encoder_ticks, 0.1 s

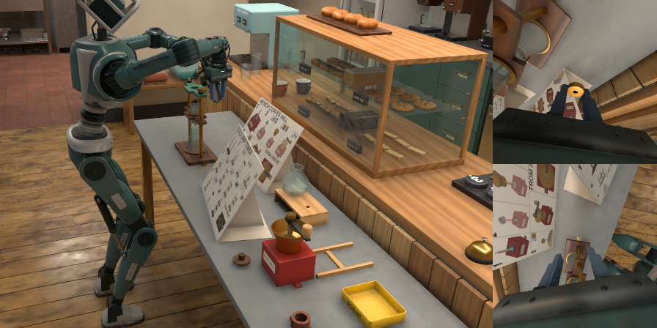R joints 125 43 -117 104 114 -83 120, 442 -201 337, -1 0 -100, -92 -39 1, 47. L joints 94 33 -99 90 -84 60 -10, 539 74 231, 18 -35 -92, 91 42 2, 27. Torso joints 431. Base. Camera -238 -2161 982, 35 84 -42, 93 -37 3
3470,2542,713,3233,3346,1105,3415,47,3113,2428,918,3075,1089,2728,1938,27,431,0,0,2048

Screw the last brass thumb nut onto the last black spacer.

3470,2542,712,3233,3342,1105,3416,47,3170,2461,950,3128,1128,2788,1963,17,431,0,0,2048
